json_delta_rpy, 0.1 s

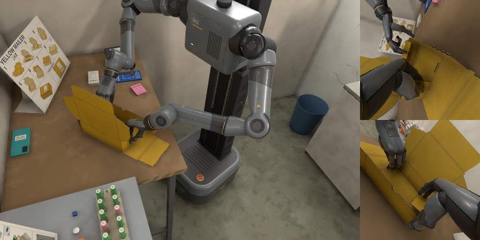R 529 -200 874, 22 2 -98, 81 55 19, 73, tips 17 2 124, 28 91 125, 6 92 125, -13 40 67. L 544 5 832, 52 -2 -86, -14 98 -11, 0, tips 15 -40 122, 24 -54 125, 6 -54 124, -13 -53 120. Base. Camera 909 672 1743, -49 -49 -72, -75 66 5

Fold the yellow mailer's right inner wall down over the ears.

{}
